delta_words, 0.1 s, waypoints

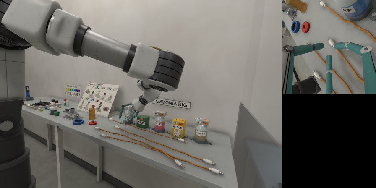R -114 292 826, -63 70 33, 62 71 -33, 29, tips 0 -21 200, 18 11 200, -18 11 200. Base. Camera 358, 0 14 99, 100 -3 0

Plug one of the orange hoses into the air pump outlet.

R left 5 down 18 away 6 tipaway 0 open 1t500500500i500500500m500500500 B500500500
